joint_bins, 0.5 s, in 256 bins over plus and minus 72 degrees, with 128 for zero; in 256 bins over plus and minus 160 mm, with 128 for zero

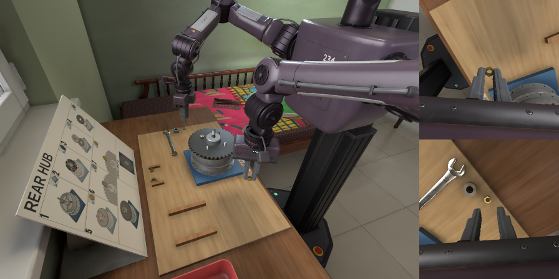R joints 121 54 -132 108 -69 12 -7, 459 -294 73, 0 0 -100, -55 -83 0, 24. L joints 117 35 -114 125 -72 14 59, 377 116 110, 0 0 -100, 88 -47 0, 12. Torso joints 665. Base. Camera 633 459 552, -28 -74 -61, -94 34 2

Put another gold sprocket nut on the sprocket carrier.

128 128 128 128 128 128 128 56 141 92 139 104 130 153 181 14 128 128 128 128
